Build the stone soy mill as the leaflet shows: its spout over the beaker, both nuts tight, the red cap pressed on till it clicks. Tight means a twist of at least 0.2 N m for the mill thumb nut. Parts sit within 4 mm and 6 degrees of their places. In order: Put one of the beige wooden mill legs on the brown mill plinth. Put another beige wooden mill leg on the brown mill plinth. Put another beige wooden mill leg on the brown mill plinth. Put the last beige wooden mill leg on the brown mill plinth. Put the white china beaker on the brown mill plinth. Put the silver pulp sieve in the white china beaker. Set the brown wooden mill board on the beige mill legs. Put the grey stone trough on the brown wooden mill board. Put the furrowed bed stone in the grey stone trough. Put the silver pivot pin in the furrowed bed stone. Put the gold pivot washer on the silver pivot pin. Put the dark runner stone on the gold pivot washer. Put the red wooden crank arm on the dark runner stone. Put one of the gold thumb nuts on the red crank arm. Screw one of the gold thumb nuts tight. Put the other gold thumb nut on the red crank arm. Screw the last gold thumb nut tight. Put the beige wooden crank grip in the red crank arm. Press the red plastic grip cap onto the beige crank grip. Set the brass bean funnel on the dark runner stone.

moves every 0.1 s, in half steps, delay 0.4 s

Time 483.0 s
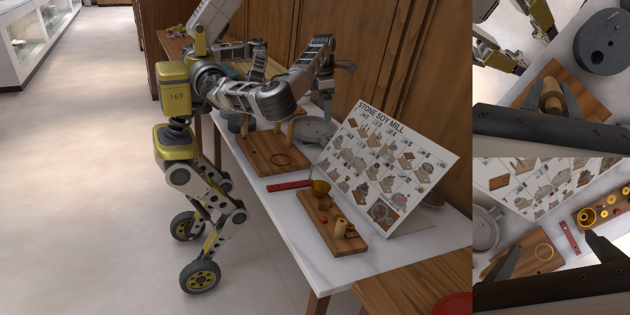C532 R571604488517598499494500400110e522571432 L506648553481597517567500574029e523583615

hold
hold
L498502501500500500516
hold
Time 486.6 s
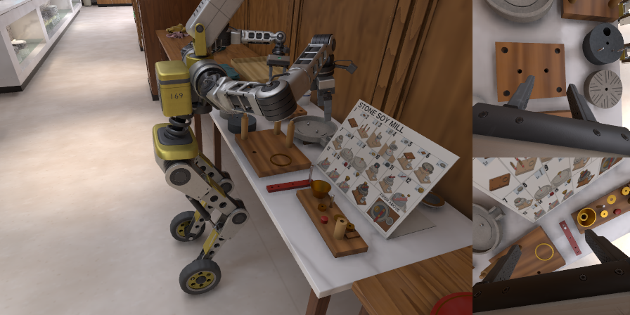C532 R571604488517598499494500400110e522571432 L553630640498588453401492489056e482580666

L552504594504450493500
L537508569503466495500
L523508541503480497500
hold
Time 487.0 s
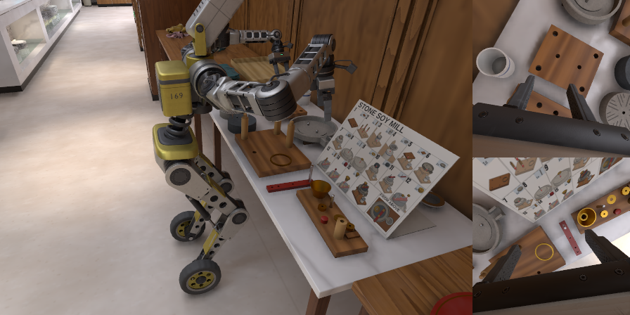C532 R571604488517598499494500400110e522571432 L564630660525587457417496444056e480582667

hold
L500500500
hold
hold
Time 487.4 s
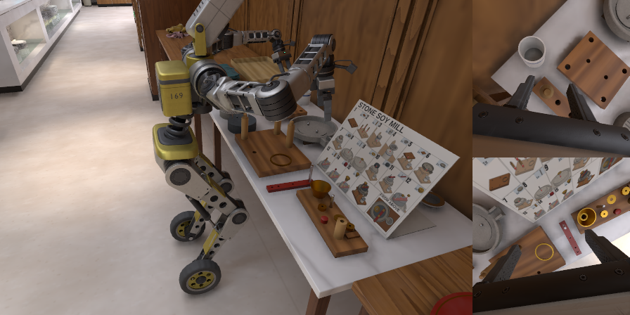C532 R571604488517598499494500400110e522571432 L572632674537587466433500426056e484583665

L500522500
L500546500
L500566500
L500572500
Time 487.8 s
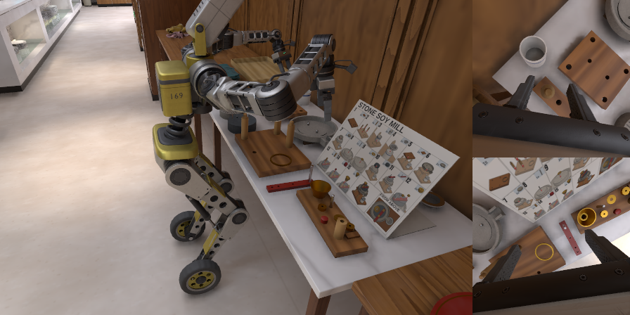C532 R571604488517598499494500400110e522571432 L572632674537587467432500426056e485583665

L500566500
L500554500
L500540500
L500526500
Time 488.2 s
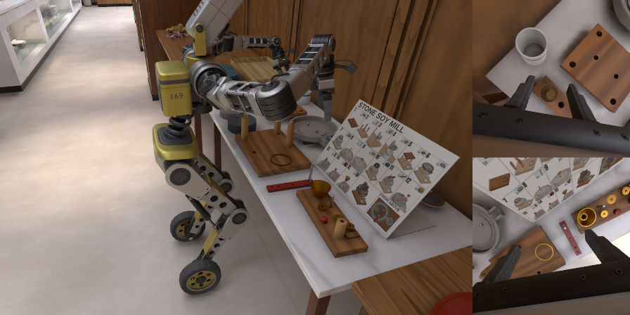C532 R571604488517598499494500400110e522571432 L571643674537587466432500426056e485587665

L500512500
hold
hold
L500500500500500500460
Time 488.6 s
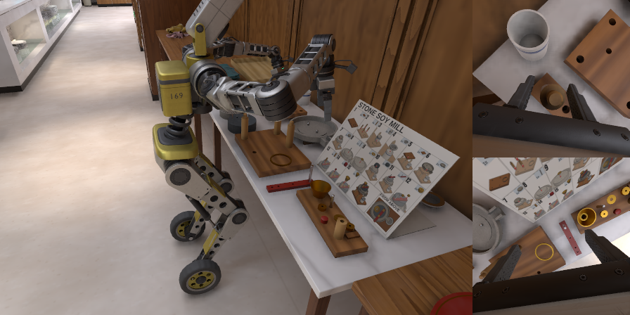C532 R571604488517598499494500400110e522571432 L571653674537587466432500426056e486593664

L500500500500500500460
L500500500500500500462
hold
hold
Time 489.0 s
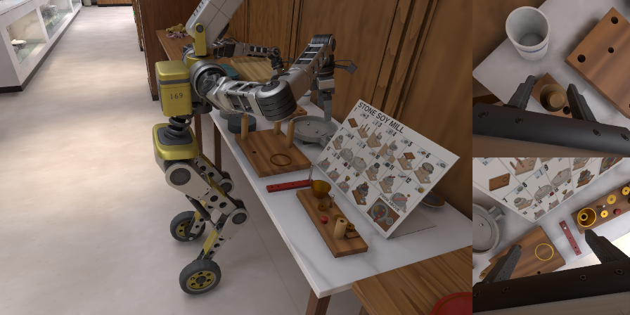C532 R571604488517598499494500400110e522571432 L572654674537587467432500426054e486594664

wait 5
L500480500
L498456494e494472508
L489442468500502500500
L479440435498508501500
L468454409498514501500
